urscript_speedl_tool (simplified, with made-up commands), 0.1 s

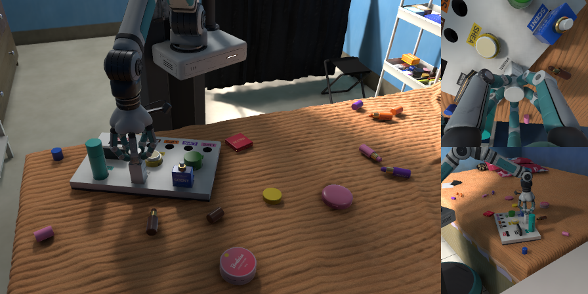R -224 633 827, 0 100 -5, -42 -4 -90, 27, tips 0 -21 144, 19 -6 144, 13 17 145, -13 18 145, -21 -6 145. Base. Camera 1398, 0 59 81, 100 -1 0

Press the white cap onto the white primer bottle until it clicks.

speedl(in_tool([-0.001, 0.000, 0.015, 0.00, 0.00, 0.00]), a=5)
rq_move(235)
set_thumb([0.000, 0.000, 0.000])
set_index([0.000, 0.000, 0.000])
set_middle([0.000, 0.000, 0.000])
set_ring([0.000, 0.000, 0.000])
set_little([0.000, 0.000, 0.000])
set_base([0.000, 0.000, 0.00])
